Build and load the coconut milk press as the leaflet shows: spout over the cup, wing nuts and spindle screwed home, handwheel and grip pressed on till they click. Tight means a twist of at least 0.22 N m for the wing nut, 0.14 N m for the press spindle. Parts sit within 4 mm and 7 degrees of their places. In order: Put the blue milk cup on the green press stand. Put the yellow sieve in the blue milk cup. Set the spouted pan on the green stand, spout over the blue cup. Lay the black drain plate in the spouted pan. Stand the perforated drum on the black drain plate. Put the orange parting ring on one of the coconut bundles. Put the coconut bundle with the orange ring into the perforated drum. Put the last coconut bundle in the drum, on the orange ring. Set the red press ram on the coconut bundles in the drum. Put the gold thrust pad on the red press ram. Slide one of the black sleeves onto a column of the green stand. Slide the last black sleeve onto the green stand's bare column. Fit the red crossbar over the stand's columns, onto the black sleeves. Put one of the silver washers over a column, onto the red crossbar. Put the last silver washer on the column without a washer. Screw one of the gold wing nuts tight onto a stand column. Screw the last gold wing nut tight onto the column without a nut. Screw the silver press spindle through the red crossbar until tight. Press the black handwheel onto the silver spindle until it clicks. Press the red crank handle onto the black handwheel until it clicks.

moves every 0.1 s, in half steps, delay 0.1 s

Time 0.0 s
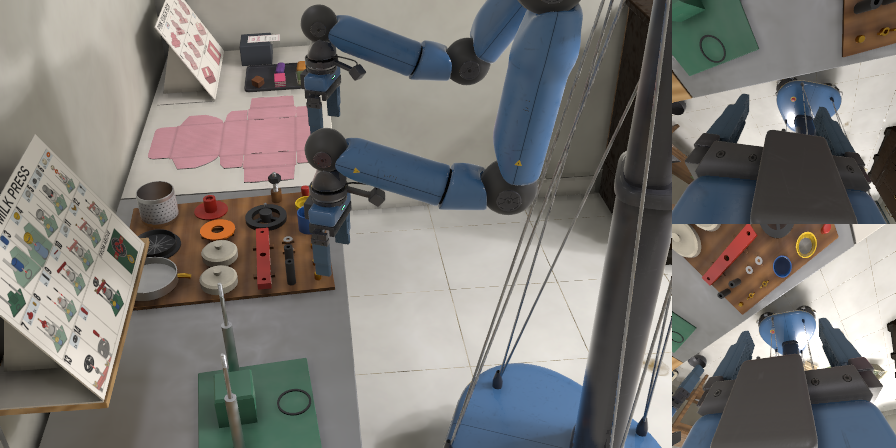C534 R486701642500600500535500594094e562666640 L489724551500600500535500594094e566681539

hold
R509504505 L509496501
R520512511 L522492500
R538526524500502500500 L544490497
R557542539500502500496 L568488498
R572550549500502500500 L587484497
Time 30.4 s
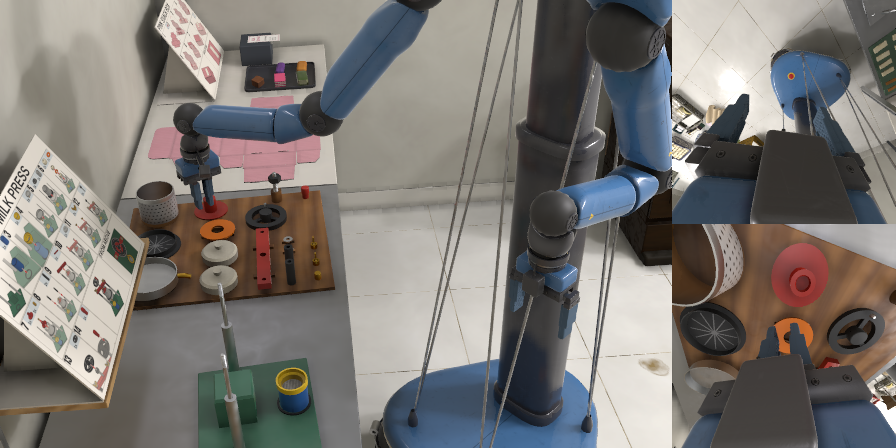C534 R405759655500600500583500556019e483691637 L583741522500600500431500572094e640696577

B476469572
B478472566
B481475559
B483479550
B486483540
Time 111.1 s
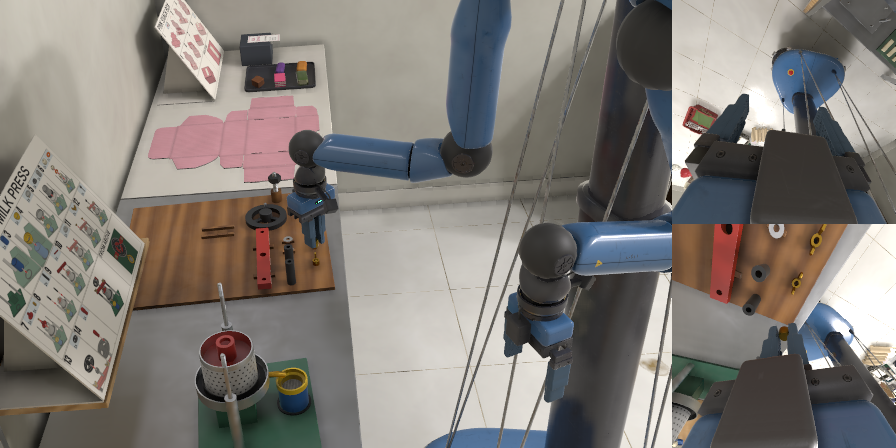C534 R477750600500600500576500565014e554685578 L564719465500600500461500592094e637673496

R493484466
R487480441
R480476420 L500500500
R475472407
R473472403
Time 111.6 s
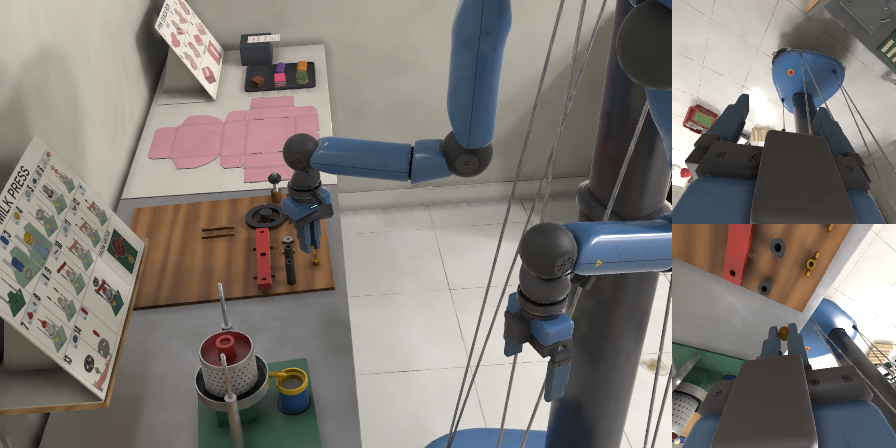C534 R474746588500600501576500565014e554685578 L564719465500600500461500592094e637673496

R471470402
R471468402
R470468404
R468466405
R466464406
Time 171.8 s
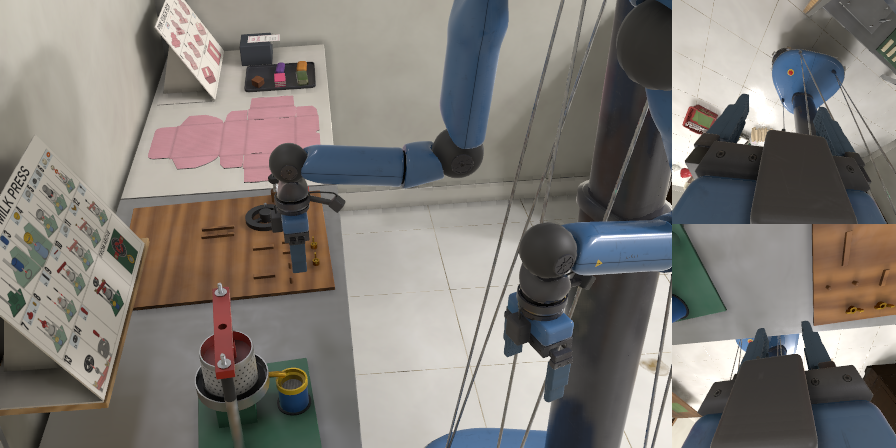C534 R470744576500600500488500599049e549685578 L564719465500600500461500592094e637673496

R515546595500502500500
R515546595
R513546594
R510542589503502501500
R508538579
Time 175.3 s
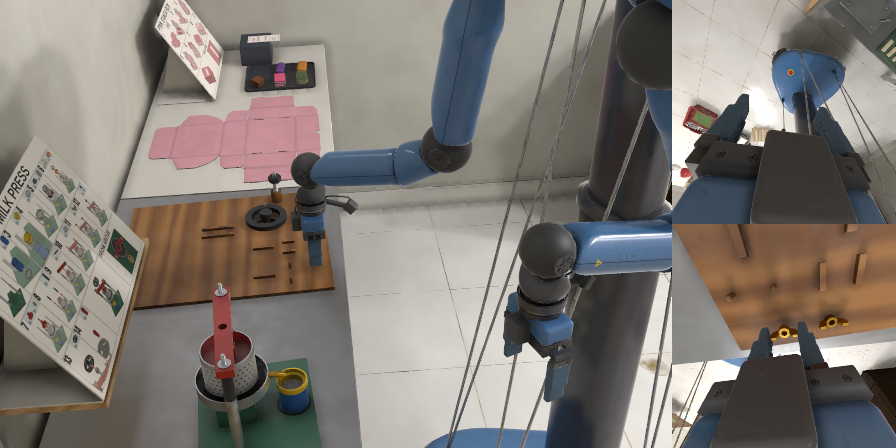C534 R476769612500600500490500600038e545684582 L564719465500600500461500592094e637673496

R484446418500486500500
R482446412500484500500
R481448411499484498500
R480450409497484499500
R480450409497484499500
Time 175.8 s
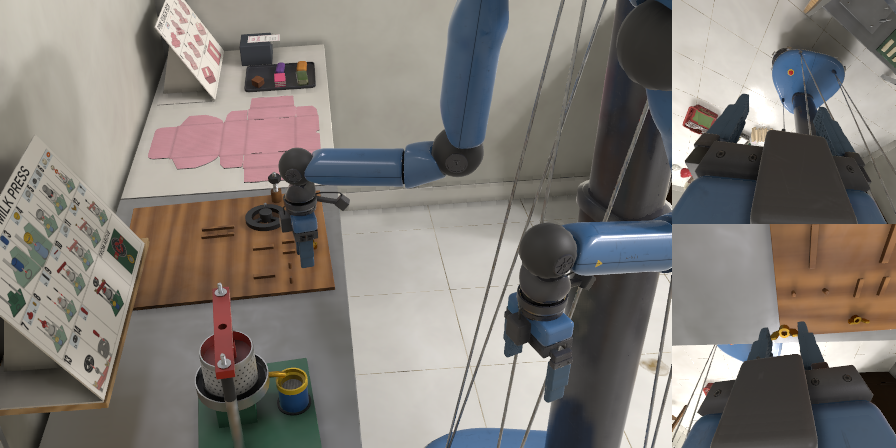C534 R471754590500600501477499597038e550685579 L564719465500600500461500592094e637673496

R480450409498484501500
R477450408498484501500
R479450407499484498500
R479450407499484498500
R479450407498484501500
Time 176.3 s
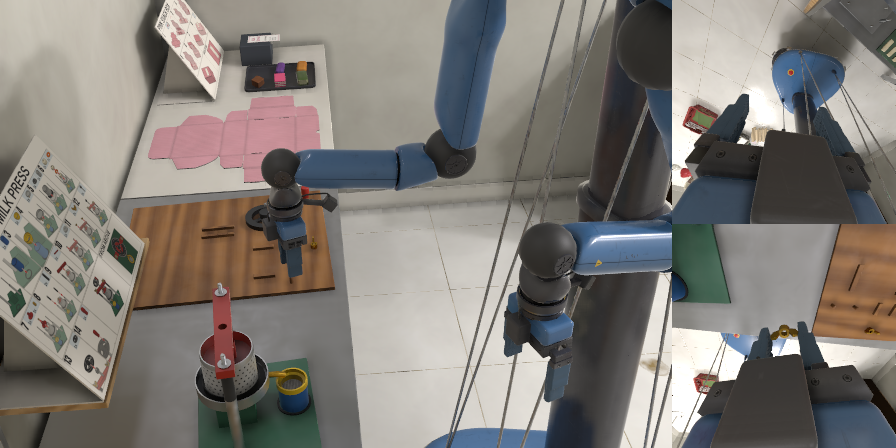C534 R466741565500600501463499593038e545684577 L564719465500600500461500592094e637673496

R477450408498484501500
R477452408499484498500
R477452408499484498500
R477454406498486501500
R477456406498486501500
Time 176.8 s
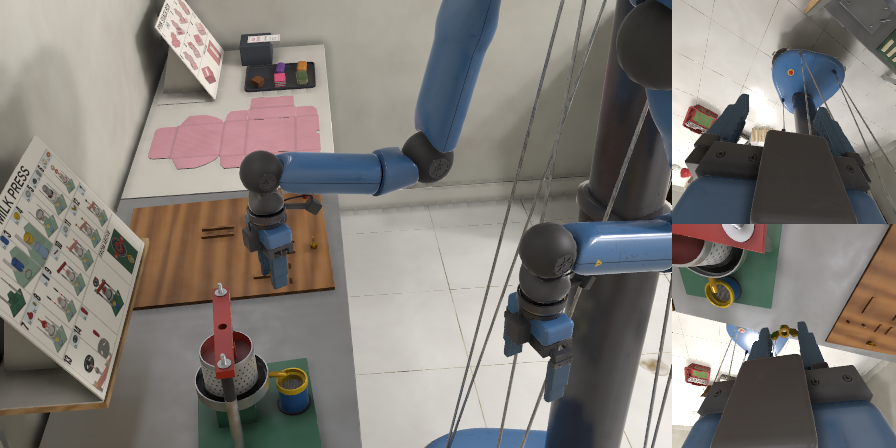C534 R460727540500600501449500586038e533682569 L564719465500600500461500592094e637673496

R477460406500484500500
R476462404500484500500
R475466402498484501500
R473468403498484501500
R473470403500484500500
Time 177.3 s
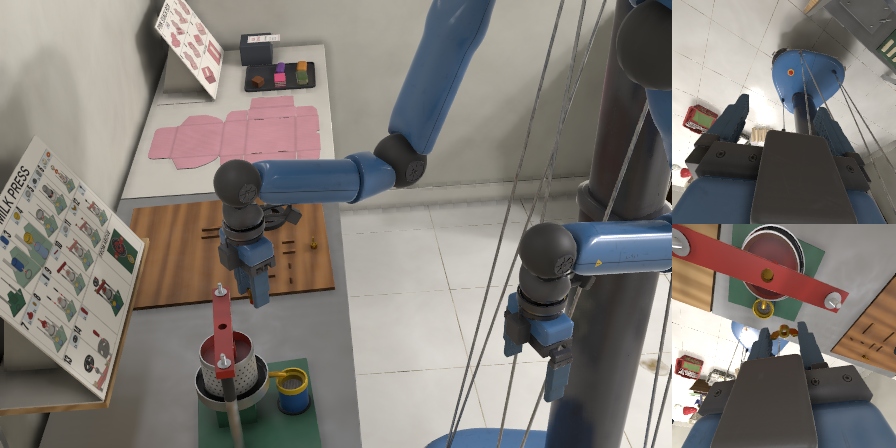C534 R454717514500600501437499578038e519675556 L564719465500600500461500592094e637673496

R471474402500484500500
R471478404498484501500
R475482413498486501500
R479488428498490501500
R485494452498492501500
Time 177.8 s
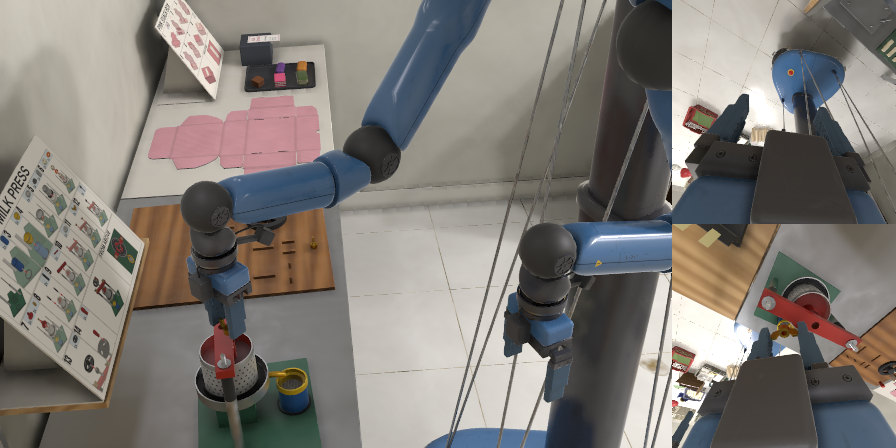C534 R446710488500600501426500568038e507661538 L564719465500600500461500592094e637673496

R491500473
R497502486498498501500
hold
R499500498
hold
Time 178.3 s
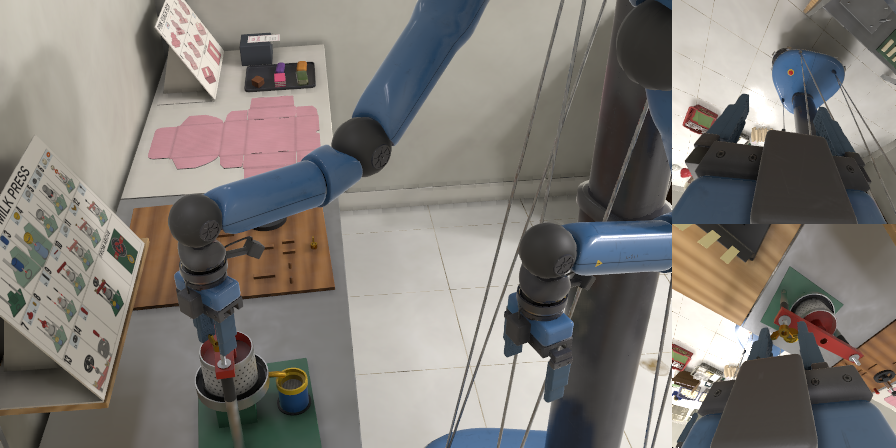C534 R444710480500600500424500565038e504655533 L564719465500600500461500592094e637673496

hold
hold
hold
R502510506
R506520510
R506520509
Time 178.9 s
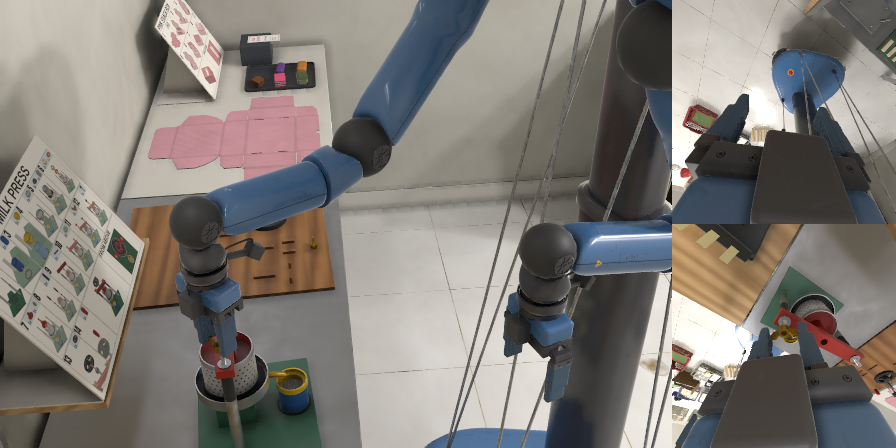C534 R444712480500600500424500565038e504655533 L564719465500600500461500592094e637673496

R502514504
R500514500
R500514500
R500514500
R500512500
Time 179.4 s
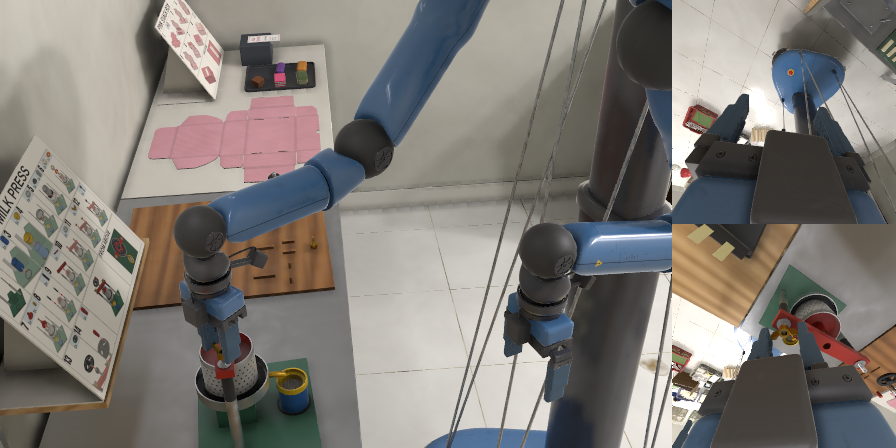C534 R445716481500600500424500565038e505656534 L564719465500600500461500592094e637673496

R500508500
R500506500
hold
hold
R500500500500546500500
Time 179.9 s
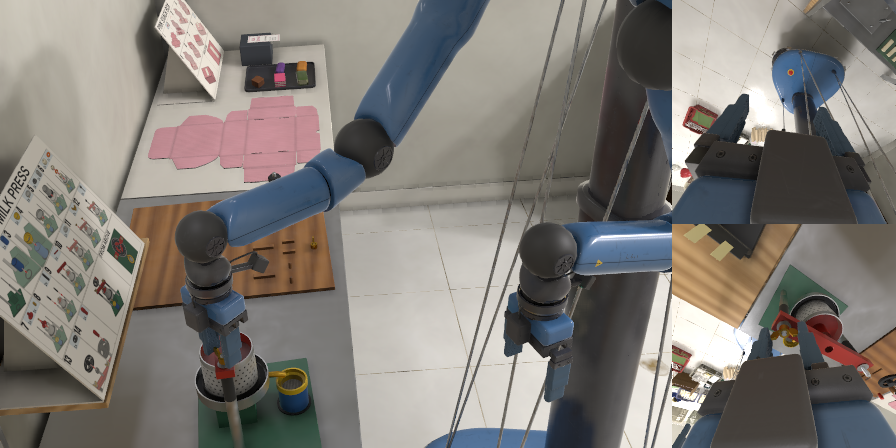C534 R445718481500600500424500565038e505656534 L564719465500600500461500592094e637673496

R500500500500592500500
R498500501500608500500
R498500501500608500500
R498500501500608500500
R500500500500610500500
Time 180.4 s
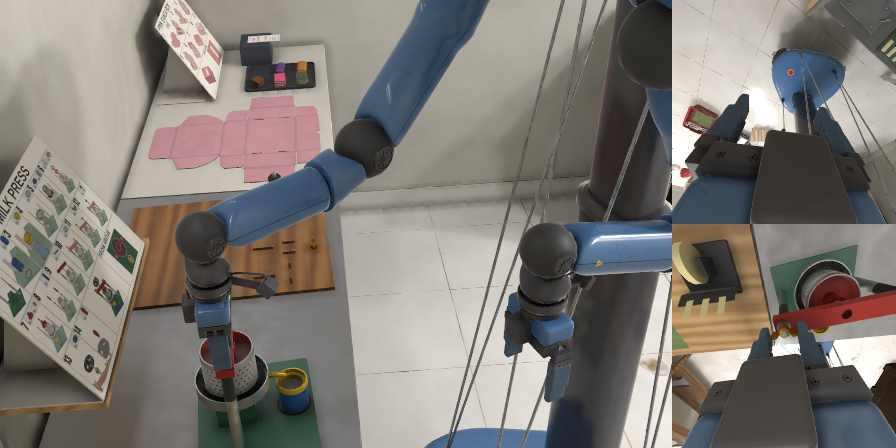C534 R445718481500600500499500600038e505656534 L565719465500600500461500592094e637673496

R500500500500610500500
R498500501500608500500
R498500501500608500500
R498500501500606500500
R498500501500586500500
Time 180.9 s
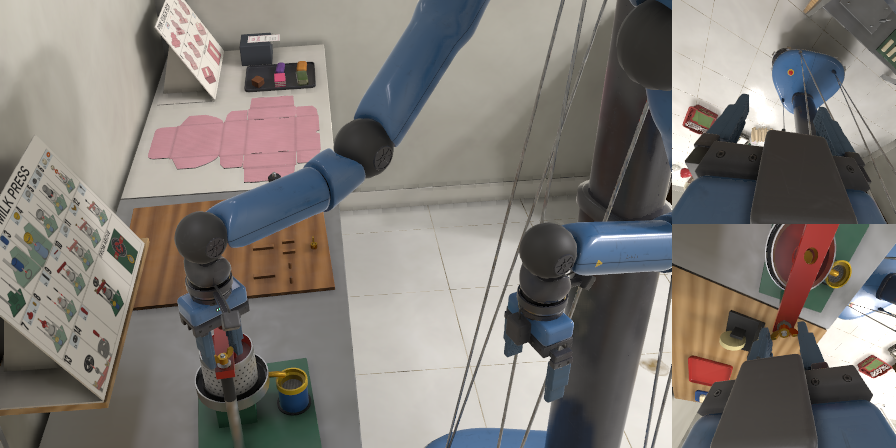C534 R445718481500600500585500553038e504656534 L565719465500600500461500592094e637673496

R500500500500560500512
R500500500500532500500
hold
hold
hold
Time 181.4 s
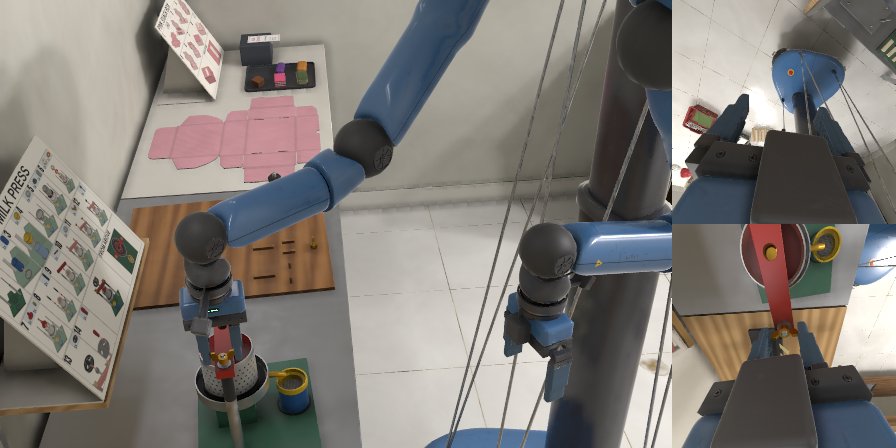C534 R445718481500600500599500517045e504656534 L564719465500600500461500592094e637673496

hold
R500500500
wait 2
R505496485
R509494470
R516494470
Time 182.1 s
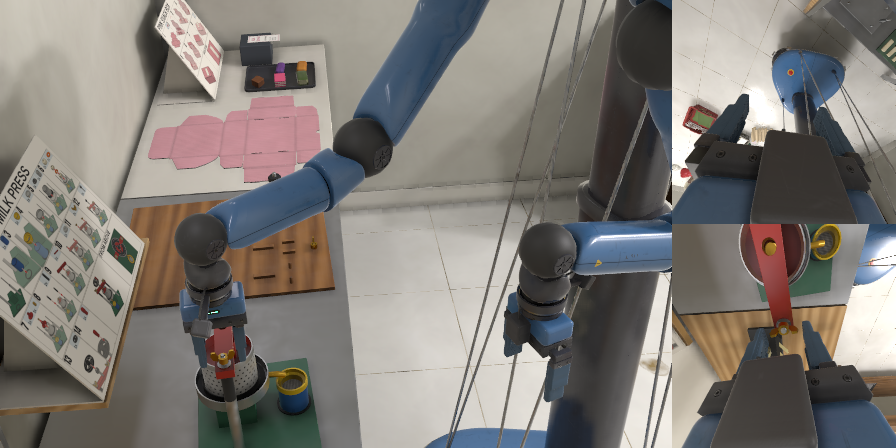C534 R445718479500600500599500517050e504655533 L564719465500600500461500592094e637673496

R521496483
R513500516
R499500546
R496500560
R504500559
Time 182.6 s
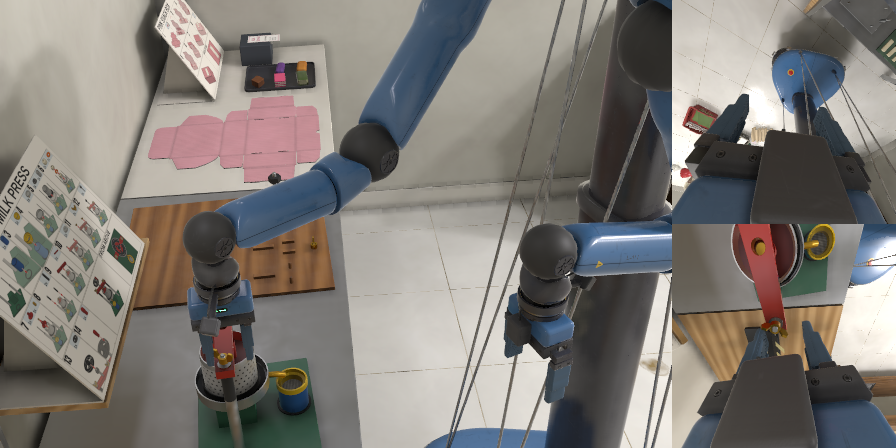C534 R448717481500600500598500517050e507658534 L565719465500600500461500592094e637673496

R518500544
R531500524
R538502498
R540502475
R529500456
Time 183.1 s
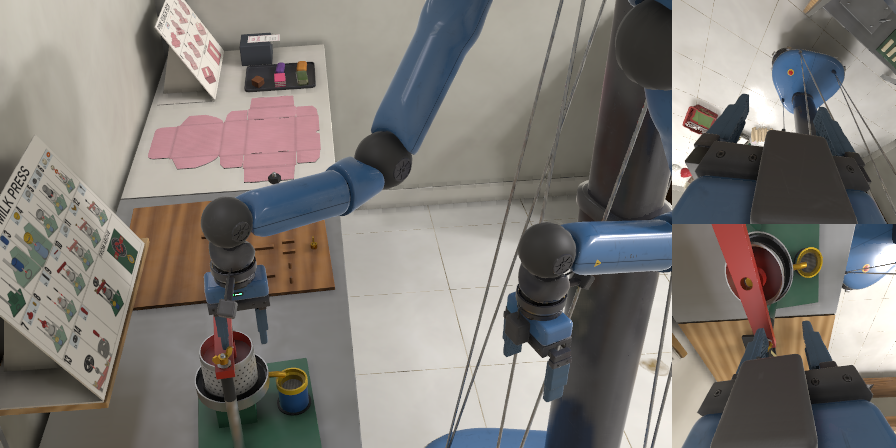C534 R454718488500600500599500517050e513666541 L564719465500600500461500592094e637673496

R514498445
R496498443
R481500454
R469500476
R463498500
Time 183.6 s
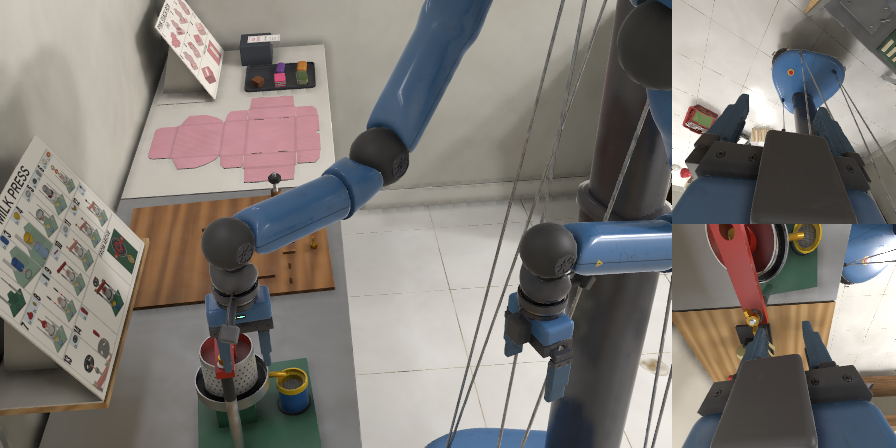C534 R454718476500600501599500517050e511660533 L565719465500600500461500592094e637673496

R463498526
R470498543
R485500554
R501502560
R519500546
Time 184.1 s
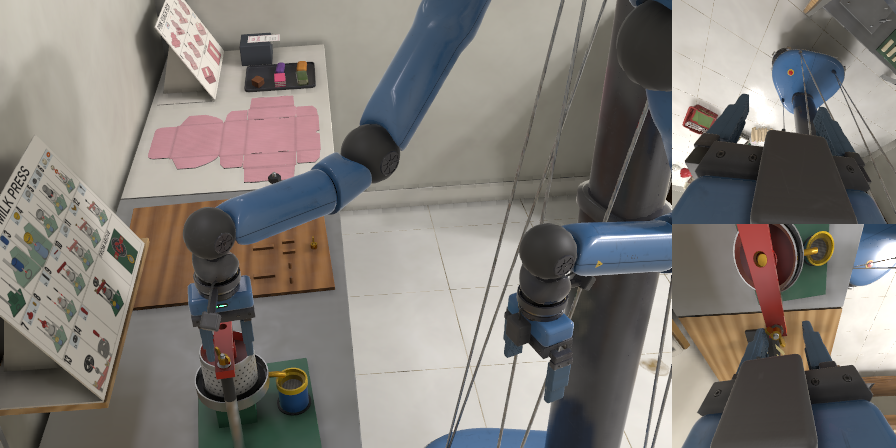C534 R448718484500600500598500517050e507659536 L564719465500600500461500592094e637673496

R532500526
R539500499
R540500475
R529500454
R516500444
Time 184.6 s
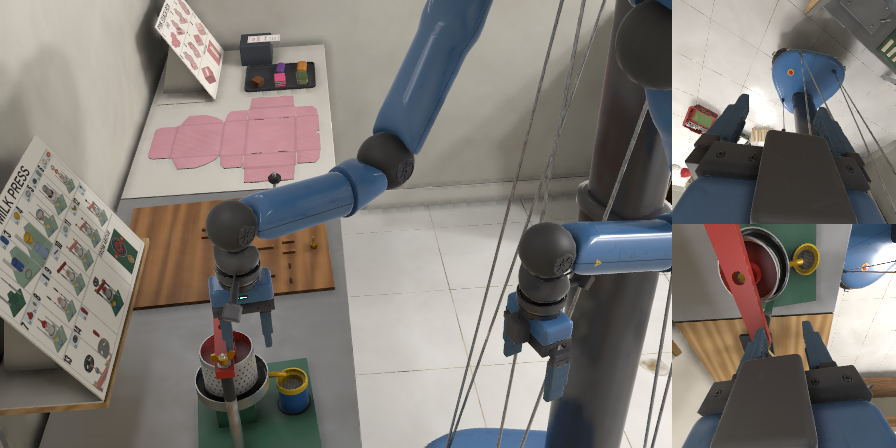C534 R456718486500600500599500517051e514666541 L564719465500600500461500592094e637673496

R499500444
R482498456
R467498477
R461498499498500501500
R463500526
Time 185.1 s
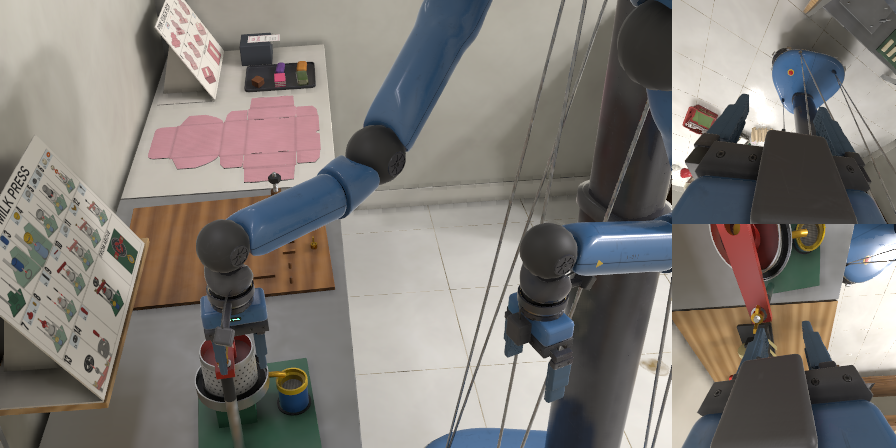C534 R452718475500600501599499517050e509658532 L565719465500600500461500592094e637673496

R471500544
R485500554
R502500558
R521500546
R532500526
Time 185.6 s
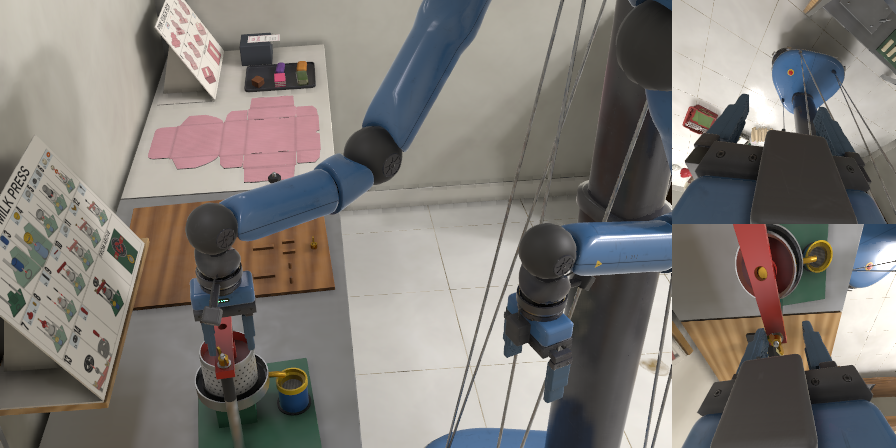C534 R448718487500600500599500517050e509662538 L564719465500600500461500592094e637673496

R539502499
R538502476
R529500456
R516500444
R498498442
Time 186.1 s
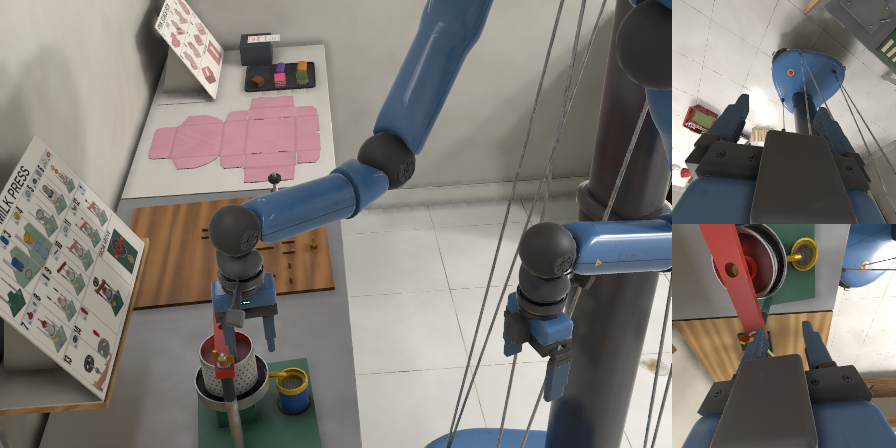C534 R456718483500600500599500517050e514666540 L564719465500600500461500592094e637673496

R483498453
R469500476
R461500499
R453498523
R450498537
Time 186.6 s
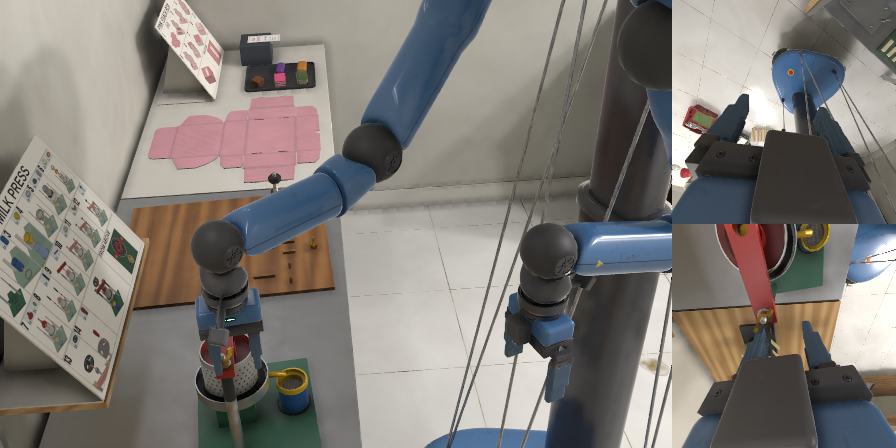C534 R450719476500600500599500517050e508657532 L565719465500600500461500592094e637673496

R466500529
hold
hold
hold
hold
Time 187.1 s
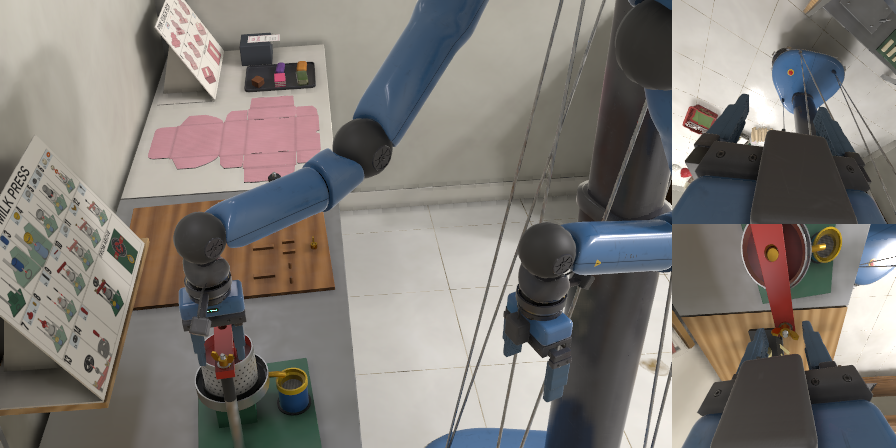C534 R444719481500600500599500517050e504656534 L564719465500600500461500592094e637673496

hold
R500500500500456500500
R498502501500412500500
R500502500500396500500
R500500500500396500500
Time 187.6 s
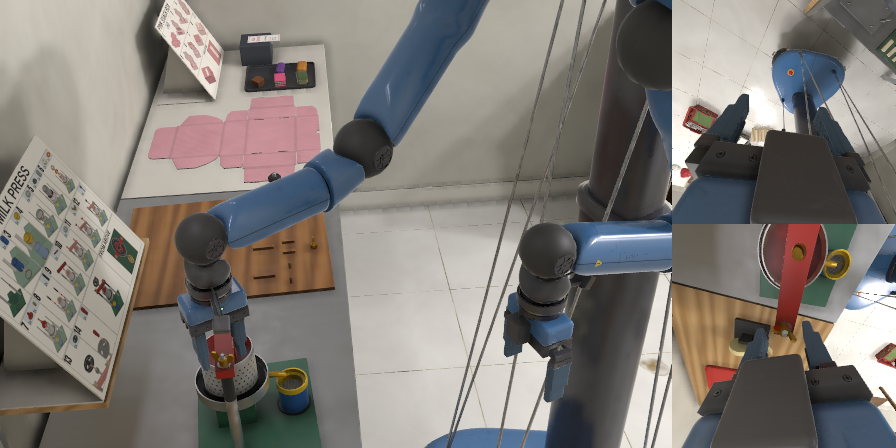C534 R444719481500600500583500556050e504656534 L564719465500600500461500592094e637673496

R500500500500396500500
R500500500500396500500
R500502500500396500500
R501502502500396500500
R501500502500396500500
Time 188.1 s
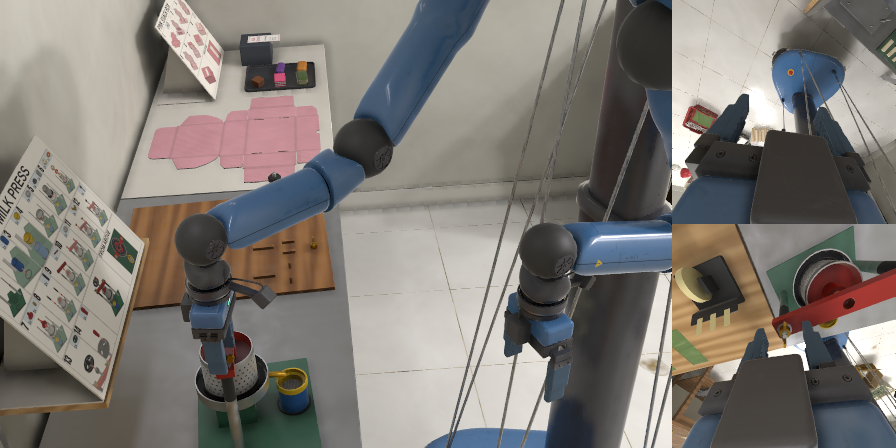C534 R444719481500600500498500600050e504656534 L564719465500600500461500592094e637673496

R500502500500396500500
R500502500500396500500
R502500499500396500500
R502500499500396500500
R500502500501394502500
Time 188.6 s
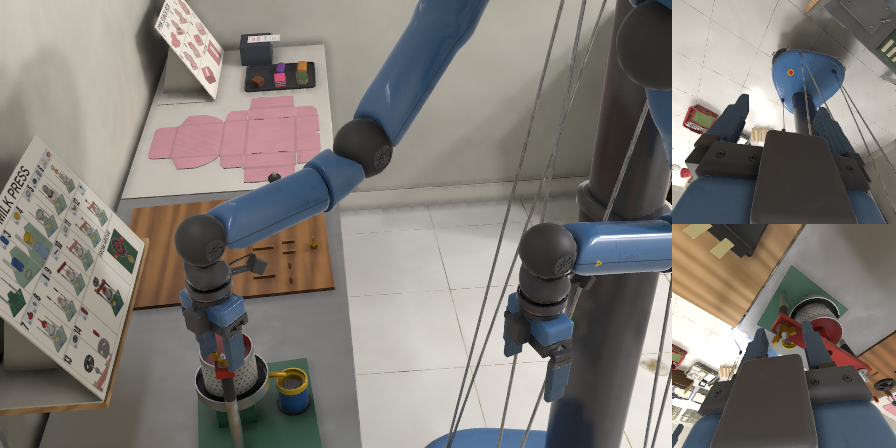C534 R445720481500600499415501553050e504656534 L564719465500600500461500592094e637673496

R500502500501394502500
R501502502500396500500
R500500500500396500500
R500500500500396500500
R500502500500396500500
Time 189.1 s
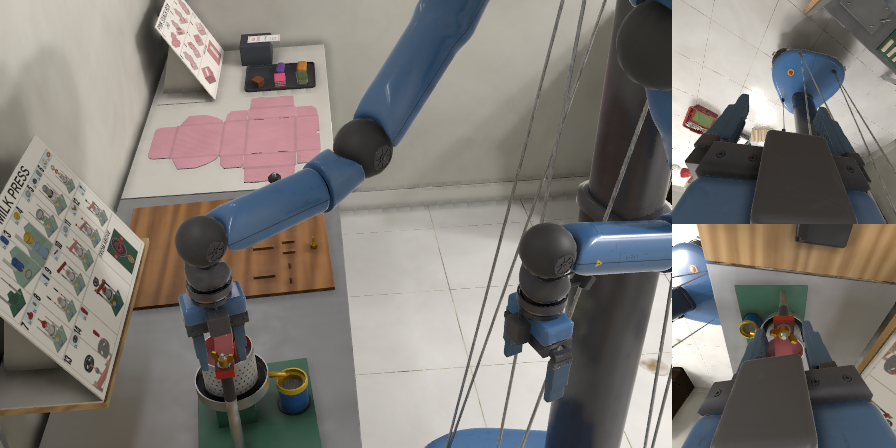C534 R445720481500600500409500458050e504656534 L564719465500600500461500592094e637673496

R500502500500404500500
R500500500501440502500
R500498500501478502500
hold
R500500500500500500460
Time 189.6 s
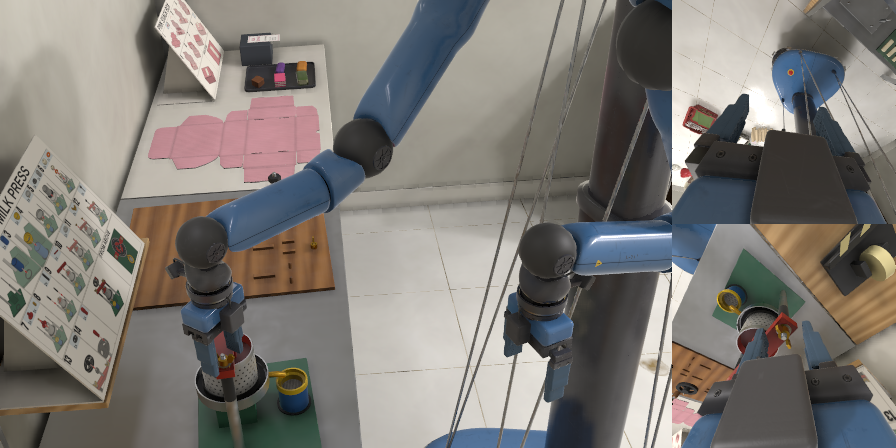C534 R445720481500600500446500416050e504656534 L564719465500600500461500592094e637673496

R500500500500500500460
R500500500500500500460
R500500500500502500460
R500500500500502500474
hold
